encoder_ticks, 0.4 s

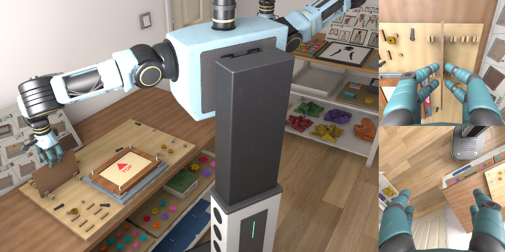R joints 20 115 -13 126 -66 83 118, 341 -369 425, 0 0 -100, 0 100 0, 112, tips 19 -66 131, 19 66 131, -19 66 131, -19 -66 131. L joints 12 86 -43 84 89 -58 -156, 356 551 142, 0 0 -100, 88 47 0, 9, tips 19 12 131, 19 -13 131, -19 -13 131, -19 13 131. Torso joints 830. Base. Camera -734 470 904, 76 -34 -55, -43 -90 -4
2272,3355,1903,3484,1297,2993,3387,112,19,-66,131,19,66,131,-19,66,131,-19,-66,131,2186,3022,1554,3004,3056,1383,278,9,19,12,131,19,-13,131,-19,-13,131,-19,13,131,830,0,0,2048

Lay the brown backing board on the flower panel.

2272,3355,1903,3484,1297,2993,3387,112,19,-66,131,19,66,131,-19,66,131,-19,-66,131,2186,3022,1554,3003,3057,1383,276,0,19,8,131,19,-8,131,-19,-8,131,-19,4,131,830,0,0,2048
